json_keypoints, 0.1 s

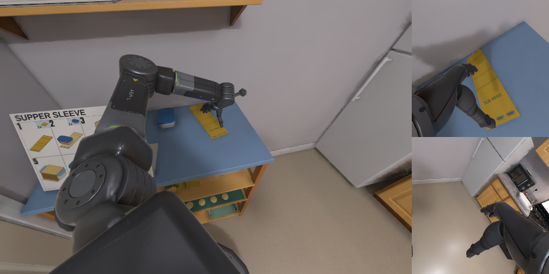R 341 -369 1179, 0 0 -100, 100 0 0, 96, tips 15 -12 123, 21 106 124, 4 106 125, -13 107 122, -28 104 102. L 499 477 925, 0 0 -100, -28 -96 0, 96, tips 15 24 116, 21 -118 117, 4 -118 119, -13 -119 114, -28 -116 94. Base. Head 47 45. Camera 58 59 1410, 47 52 -72, 73 -68 -2
{"right": {"points": [341.4, -369.4, 1299.0, 283.5, -369.4, 1179.0, 399.5, -369.4, 1179.0], "thumb": [14.9, -11.9, 123.1], "index": [21.1, 105.6, 124.2], "middle": [3.9, 106.2, 125.3], "ring": [-12.6, 106.7, 121.6], "little": [-28.2, 104.3, 102.2]}, "left": {"points": [498.7, 477.2, 1044.8, 483.0, 421.2, 924.9, 515.2, 532.6, 924.7], "thumb": [15.1, 24.0, 116.2], "index": [21.0, -117.5, 116.6], "middle": [3.9, -118.4, 118.5], "ring": [-12.5, -118.7, 114.3], "little": [-28.4, -115.8, 93.5]}, "base": [0.0, 0.0, 0.000], "head": [0.820, 0.784]}

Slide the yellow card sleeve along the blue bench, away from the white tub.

{"right": {"points": [341.1, -369.6, 1299.0, 283.2, -369.5, 1179.0, 399.2, -369.5, 1179.0]}, "left": {"points": [501.8, 480.4, 1027.2, 485.7, 424.7, 907.2, 517.9, 536.2, 907.2], "thumb": [15.1, 24.1, 115.9], "index": [21.0, -116.7, 117.3], "middle": [3.9, -117.7, 117.9], "ring": [-12.6, -119.0, 114.5]}, "base": [0.0, -0.1, 0.000], "head": [0.817, 0.784]}
